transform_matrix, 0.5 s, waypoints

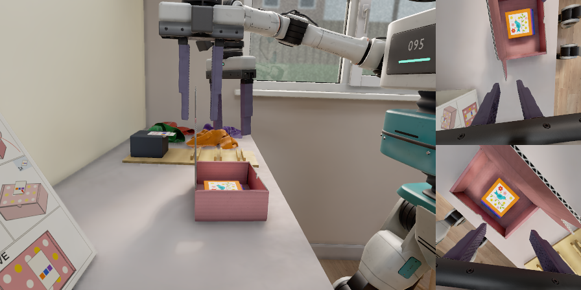R 529 -75 164, -7 -3 -100, 61 -79 -2, 93. L 601 151 223, 1 -1 -100, -100 -5 -1, 36. Camera 584 652 277, -3 -98 -21, -100 3 3
right matrix: 0.788 0.612 -0.066 0.529 0.612 -0.791 -0.027 -0.075 -0.069 -0.019 -0.997 0.164; gripper: 0.093
left matrix: 0.047 -0.999 0.006 0.601 -0.999 -0.047 -0.006 0.151 0.007 -0.006 -1.000 0.223; gripper: 0.036

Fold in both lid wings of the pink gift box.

right matrix: 0.430 0.902 -0.033 0.561 0.902 -0.431 -0.022 -0.107 -0.034 -0.020 -0.999 0.200; gripper: 0.084
left matrix: 0.047 -0.999 0.006 0.601 -0.999 -0.047 -0.006 0.150 0.006 -0.006 -1.000 0.222
